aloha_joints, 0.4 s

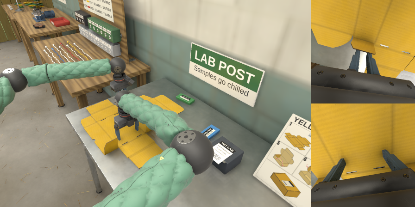R joints 102 15 -108 92 101 -75 -5, 769 114 15, 0 0 -100, 98 -19 0, 99. L joints 95 43 -93 83 91 -88 -60, 917 297 79, 6 -1 -100, -98 16 -6, 18. Torso joints 476. Base. Camera 245 -524 787, 62 53 -59, 64 -77 -1
[1.658, 0.755, -1.615, 1.449, 1.591, -1.535, -1.039, 0.16, 1.785, 0.254, -1.879, 1.604, 1.769, -1.314, -0.087, 0.90, 0.476, 0.000, 0.000, 0.000]

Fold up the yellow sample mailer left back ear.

[1.626, 0.683, -1.617, 1.452, 1.611, -1.557, -1.009, 0.16, 1.775, 0.250, -1.887, 1.603, 1.760, -1.306, -0.086, 0.91, 0.474, 0.000, 0.000, 0.001]
